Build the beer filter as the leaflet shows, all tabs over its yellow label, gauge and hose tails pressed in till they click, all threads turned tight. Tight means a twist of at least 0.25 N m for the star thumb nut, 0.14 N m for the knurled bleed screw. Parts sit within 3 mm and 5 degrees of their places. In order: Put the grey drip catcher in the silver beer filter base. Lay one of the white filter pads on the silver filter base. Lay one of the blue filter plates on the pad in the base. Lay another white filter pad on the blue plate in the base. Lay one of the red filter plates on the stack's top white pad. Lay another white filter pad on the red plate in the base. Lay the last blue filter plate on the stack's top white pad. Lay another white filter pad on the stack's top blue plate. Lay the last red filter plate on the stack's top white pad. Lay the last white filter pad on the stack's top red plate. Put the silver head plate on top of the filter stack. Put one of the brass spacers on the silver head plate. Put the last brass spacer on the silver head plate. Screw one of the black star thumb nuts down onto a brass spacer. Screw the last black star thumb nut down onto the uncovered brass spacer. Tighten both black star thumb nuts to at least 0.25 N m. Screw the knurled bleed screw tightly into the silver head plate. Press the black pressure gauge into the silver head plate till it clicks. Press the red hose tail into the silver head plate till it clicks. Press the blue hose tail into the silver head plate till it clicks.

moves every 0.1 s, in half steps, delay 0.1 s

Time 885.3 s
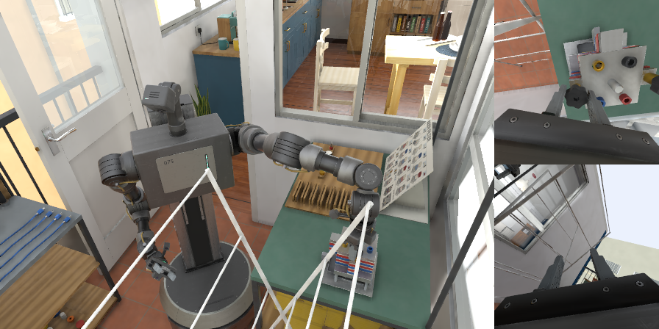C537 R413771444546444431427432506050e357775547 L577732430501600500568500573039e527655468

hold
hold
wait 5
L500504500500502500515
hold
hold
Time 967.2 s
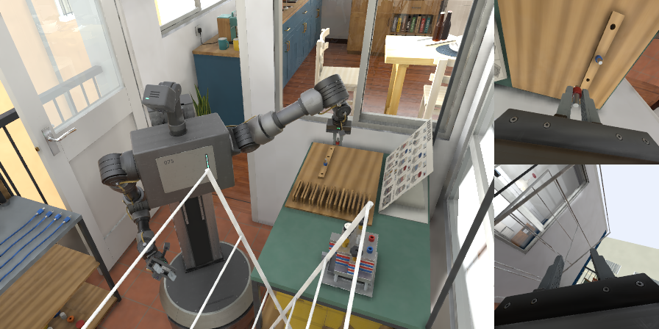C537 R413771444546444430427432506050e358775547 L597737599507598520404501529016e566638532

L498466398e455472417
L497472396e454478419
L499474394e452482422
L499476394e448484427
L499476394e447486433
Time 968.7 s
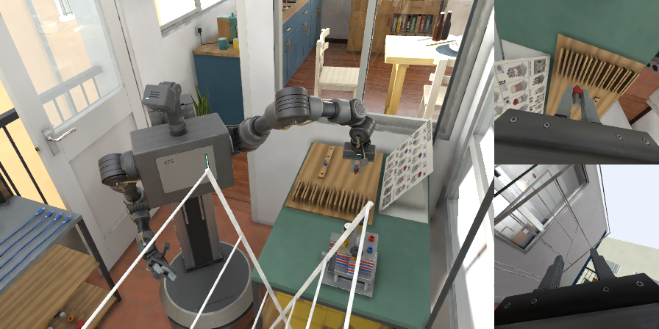C537 R413771444546444430427432506050e357775547 L596716515506598520404500529016e529628489

L499476394e486496495
L499478394e494498498
L500482395e502500501
L499494397
L500508400
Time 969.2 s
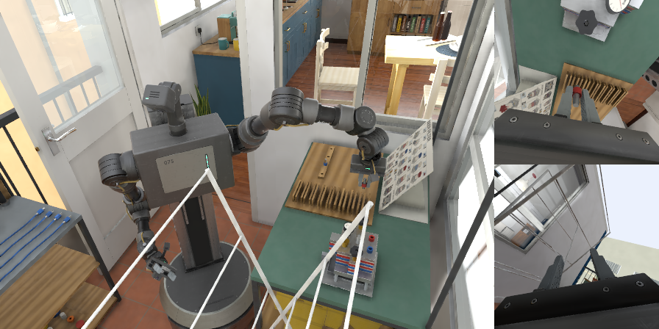C537 R413771444546444430427432506050e357775547 L595710483506598520404500529016e526628487

L500528402
L499546407
L499554411
L499556418
L499552436
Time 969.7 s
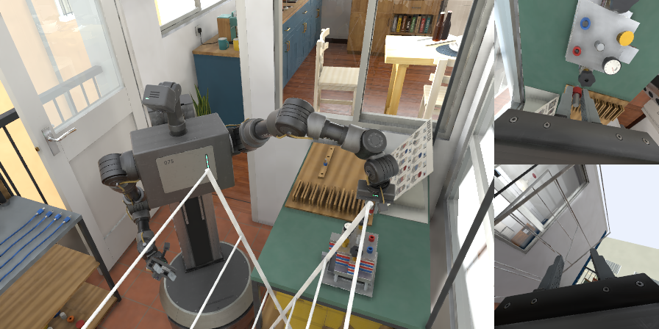C537 R413771444546444430427432506050e357775547 L595718460506598520404500529016e532637483

L499544456
L502528477
L501514491
L498506499500500500500
hold
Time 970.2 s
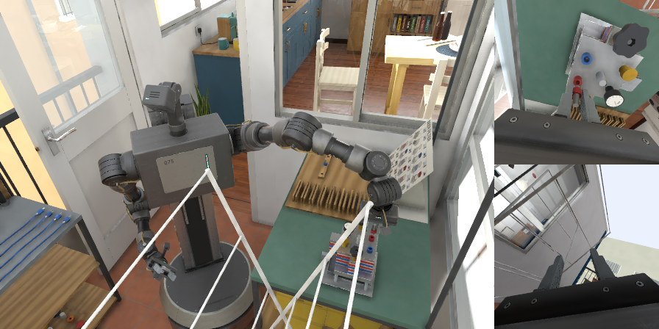C537 R413771444546444430427432506050e357775547 L595727449506598520404500529016e537646479

L500502500
hold
hold
hold
hold
L500500500
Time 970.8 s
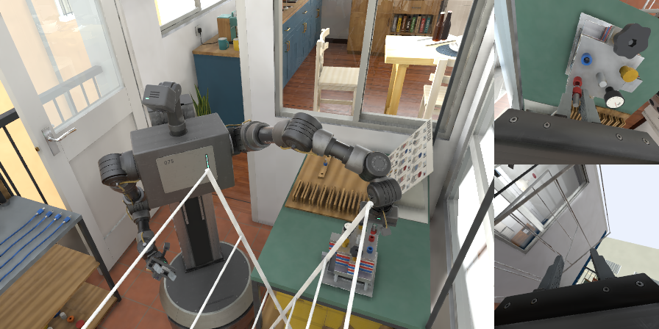C537 R413771444546444431427432506050e357775547 L595728449506598520404500529016e537646479

L501504498
hold
L498506499
L498508499
L500510500
L500512500
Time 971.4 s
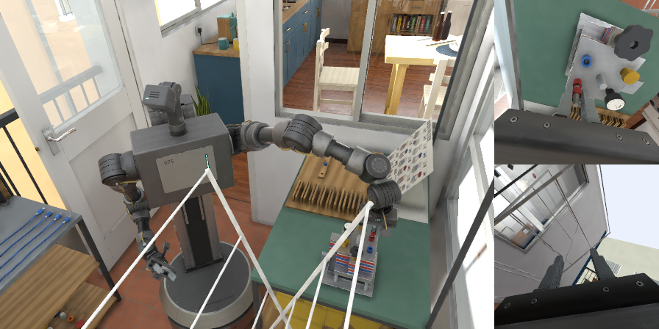C537 R413771444546444431427432506050e357775547 L595730449506598520404500529016e537647478

L500512500
L500506500
hold
hold
L500504500
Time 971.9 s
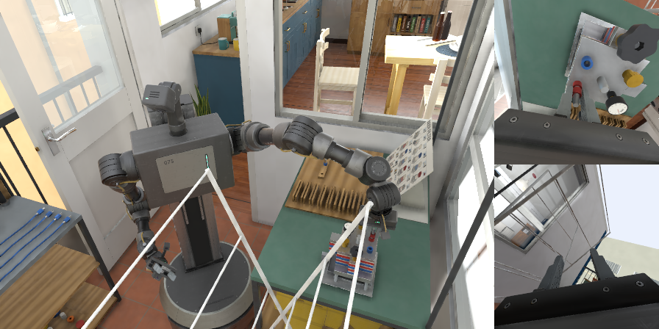C537 R413771444546444431427432506050e357775547 L595732449506598520404500529016e537648477

L500510500
L500516500
L500520500
L500522500
L500526500
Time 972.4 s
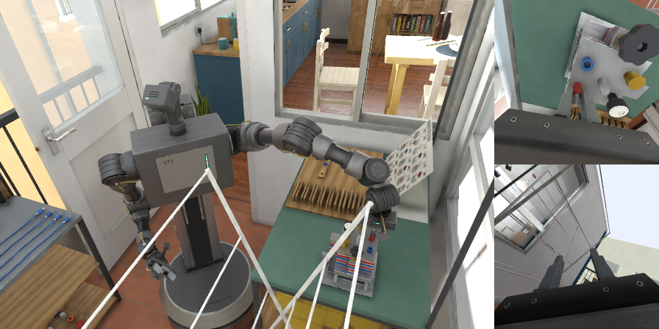C537 R412771444545444431427432506050e357775547 L595733449507598520404501529016e537649476

L500528500
hold
L500520500
L500514500
L500506500
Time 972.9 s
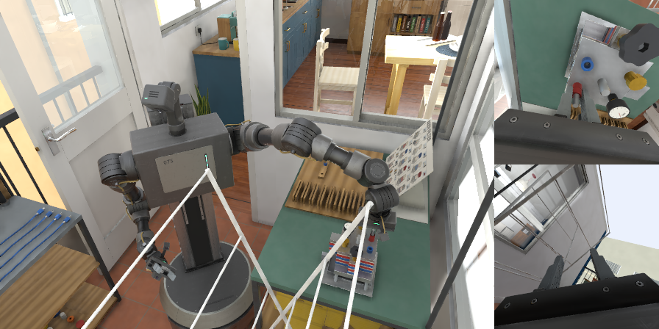C537 R413771444546444431427432506050e357775547 L595734449507598520404501529016e537649477

L500496500
L500490500
L500486500
hold
hold
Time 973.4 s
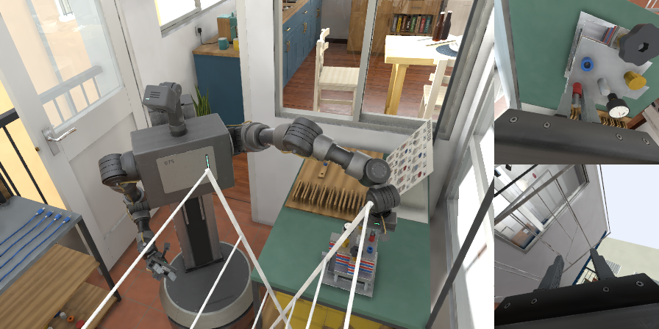C537 R413771444546445430427432506050e357775547 L595734449506598520404500529016e537649477

L500486497498500499516
hold
L498488499
hold
L502496501
L502484501
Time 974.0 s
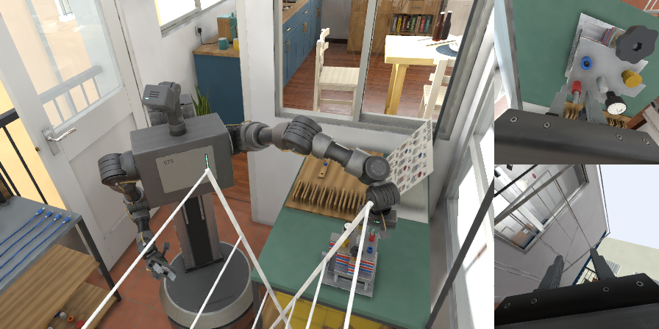C537 R413771444546444430427432506050e357775547 L595731449506598519404500529032e537648477

L498464506
L498444510
L495440528500500500508
L495450553499500502500
L495466577
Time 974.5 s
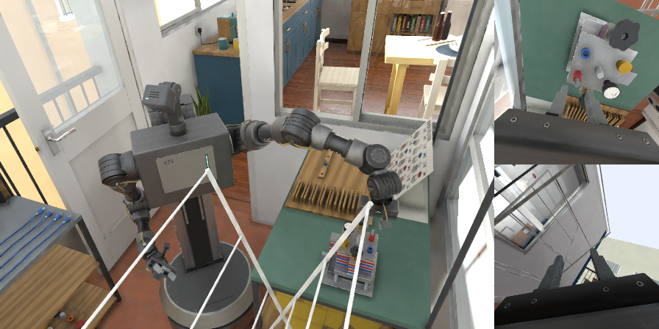C537 R413771444546444431427432506050e357775547 L595721452506598519404500529032e535641481

L493484597496500502500
L491496606
L491500611496500502500
L491500611496500502500
L491500614497500500500
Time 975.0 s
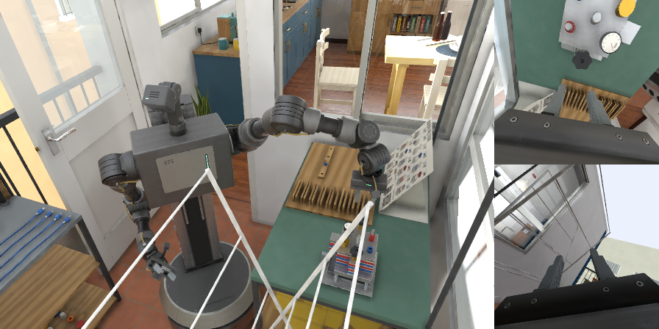C537 R413771444546444431427432506050e357775547 L593717477505599516404500529040e526632483

L491500614497500500500
L491500611496500502500
L492500612496500502500e517482529
L494500613496500502500e523482533
L492500612e527486534
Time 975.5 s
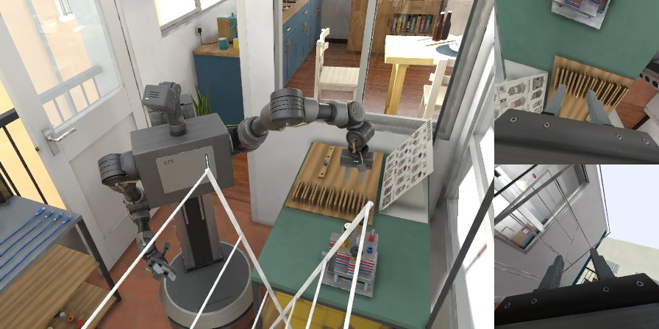C537 R413771444546444431427432506050e357775547 L590717511504599511404501529040e528626490

L491500611496500502500
L491500611
L491500614496500502500
L492504612
L493510607496500502500e546492564
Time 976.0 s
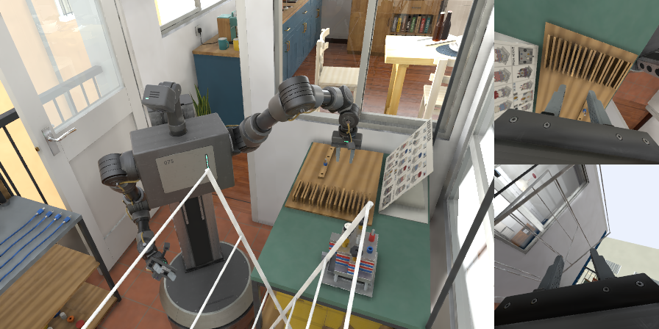C537 R413771444546444431427432506050e357775547 L588717538502600507404500529040e536623500

L492522602e551498567
L490540598497498500500
L493554590497498500500
L494564589499500502500
L495570587499500502500
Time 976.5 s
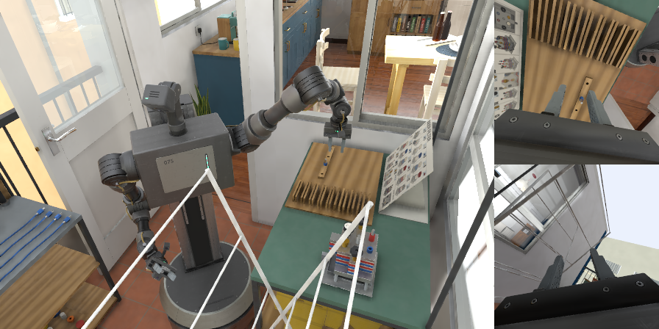C537 R413771444546444431427432506050e357775547 L585727568501600503404500529040e554627522

L495572587
L494572586498500499500e555544585
L492570585497500500500
L494562571
L495556555
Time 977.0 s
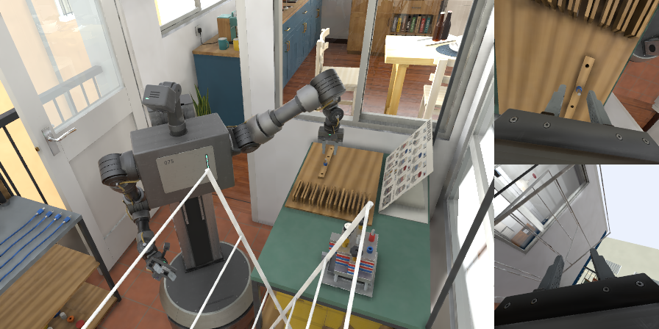C537 R413771444546444431427432506050e357775547 L583746591500600500404500529040e569640544

L496540537500500500500
L497524518
L498510506
L499504502
hold
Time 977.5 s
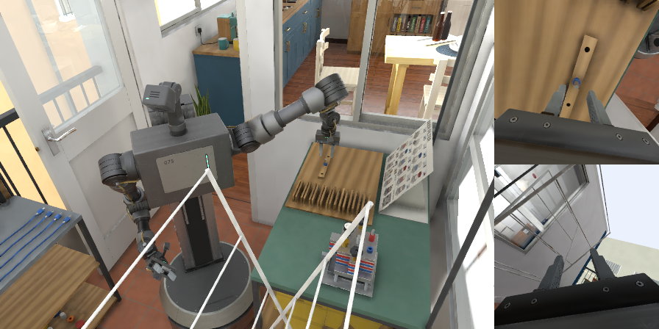C537 R413771444546444431427432506050e357775547 L583754598500600500404500529040e572645550

hold
hold
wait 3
L500506500
L501514498
L501530498
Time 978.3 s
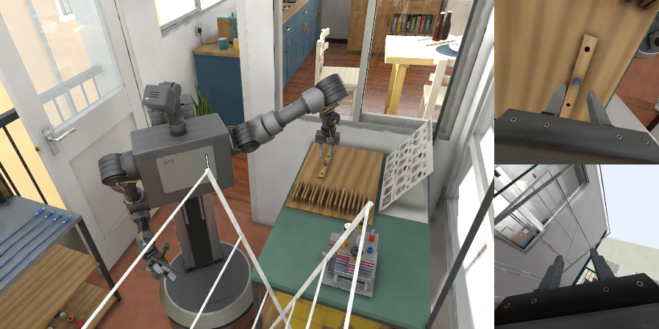C537 R413771444546444431427432506050e357775547 L583755598500600500404500529040e573646550

L501542498
L500546500
L500542500
L500528500e505514513
L498516499
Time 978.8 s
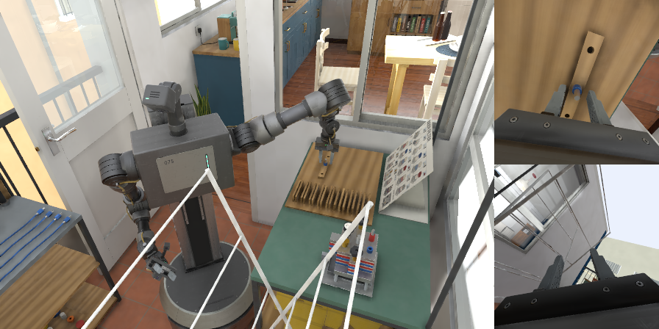C537 R413771444546444431427432506050e357775547 L583765598500600500404500529040e576652553

L498506499
hold
hold
L500500500500500500460
hold
hold
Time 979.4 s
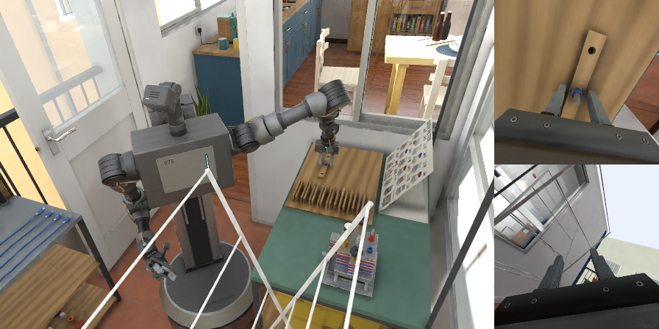C537 R413771444546444431427432506050e357775547 L583767597500600500404500529028e576653554

hold
hold
hold
L500494500
L498482499
L500464493
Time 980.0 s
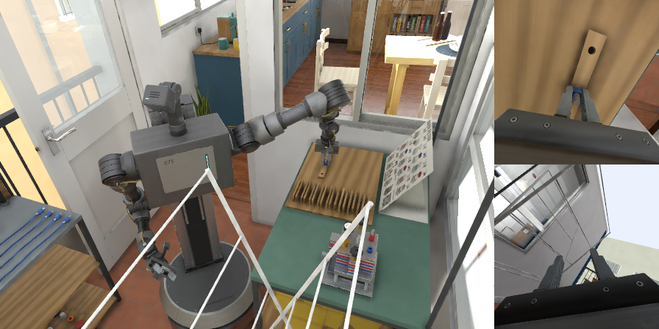C537 R413771444546444431427432506050e357775547 L583766597500600500404500529016e576652553

L501442484
L500422473
L499408463
L501406454e455432446
L502412445
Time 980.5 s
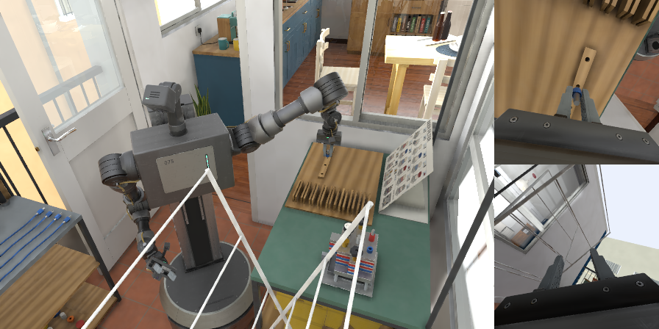C537 R413771444546444430427432506050e358775547 L583745589500600500404500529016e567637541

L503426433
L503444419
L504460407
L504470397
L504476393e450480428
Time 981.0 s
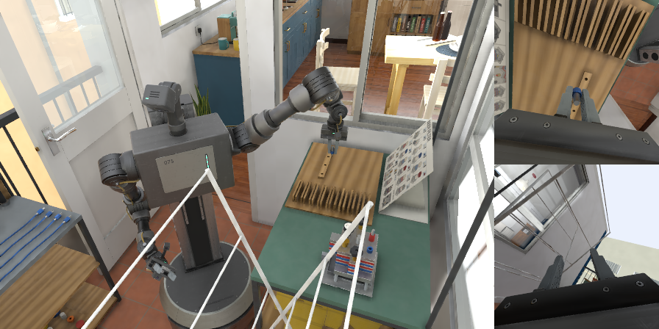C537 R413771444546444430427432506050e357775547 L584731570500600501404500529016e557629525

L504478393
L504478393
L505478396
L506480394
L504480393e448492456
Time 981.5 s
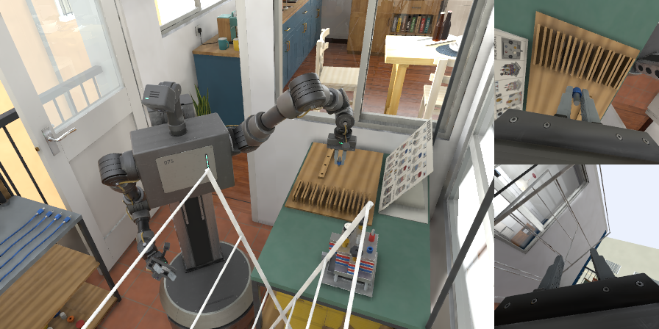C537 R413771444546444430427432506050e357774547 L586725538500600501404500529016e541625503

L504478393e449490464
L503476395
L504478393
L505478391
L504478393
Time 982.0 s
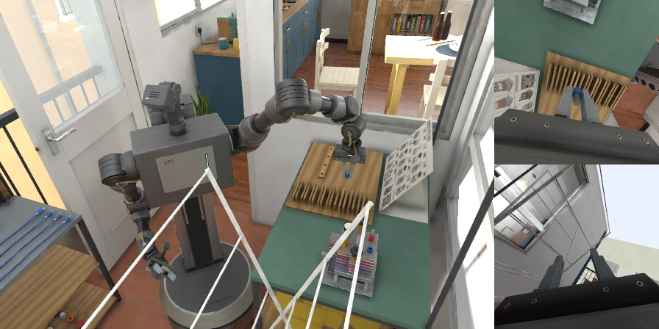C537 R413771444546444430427432506050e358775547 L587720511500600501404500529016e531624495

L503480395e478498487
L504478393e486498492
L505478396e493502495
L506480394e501504496
L506480394
